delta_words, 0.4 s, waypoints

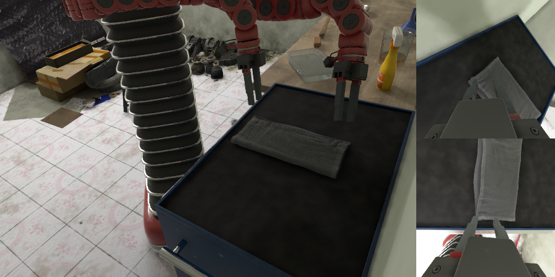R 92 481 798, 8 96 -25, -58 -16 -80, 36. L 308 479 661, -17 82 -54, -87 -39 -31, 36. Camera 1533, -6 61 79, 99 10 0

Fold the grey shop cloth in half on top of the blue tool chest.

R up 12 away 2 tipaway 1 L up 10 away 2 tipright 1
